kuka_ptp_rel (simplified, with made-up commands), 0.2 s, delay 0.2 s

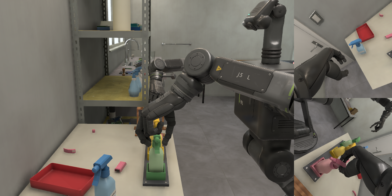R joints 97 68 -93 104 126 -68 -84, 422 -246 198, 24 9 -97, -31 95 1, 13, tips 14 33 124, 23 60 125, 6 62 124, -10 40 62, -21 39 56. L joints 137 76 -117 121 81 -73 47, 428 329 291, 0 0 -100, -100 0 0, 27, tips 15 -26 125, 24 -68 126, 6 -68 125, -10 -41 66, -21 -39 59. Torso joints 294. Base. Camera 442 915 564, 2 -96 -26, -100 -2 0

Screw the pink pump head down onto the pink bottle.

R: PTP_REL {A1 1.61, A2 1.69, A3 -1.45, A4 7.17, A5 -17.64, A6 4.27, A7 27.95}
R: GRIP(0.3)
R: SET_ring({ring_x 0.1, ring_y 0.4, ring_z -1.3})
R: SET_little({little_x -0.2, little_y 0.0, little_z -1.0})
